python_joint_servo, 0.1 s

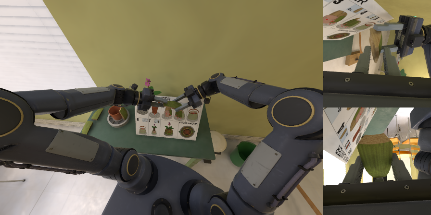R joints -27 39 -10 87 43 77 64, 405 80 285, -41 71 -57, -86 -50 0, 48. L joints 11 -7 -5 131 59 52 -27, 371 141 315, 45 -78 -43, 23 -37 90, 23. Torso joints 530. Base. Camera 42 27 736, 57 21 -80, 35 -94 0
right.servo_j([-0.476, 0.680, -0.183, 1.522, 0.750, 1.344, 1.116])
right.gripper.move(0.048)
left.servo_j([0.194, -0.126, -0.083, 2.286, 1.023, 0.915, -0.478])
left.gripper.move(0.023)
torso.move(0.530)
base.move(0.000, 0.000, 0.000)

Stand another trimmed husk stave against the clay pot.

right.servo_j([-0.477, 0.681, -0.183, 1.520, 0.750, 1.345, 1.119])
right.gripper.move(0.063)
left.servo_j([0.194, -0.126, -0.083, 2.286, 1.022, 0.916, -0.478])
left.gripper.move(0.000)
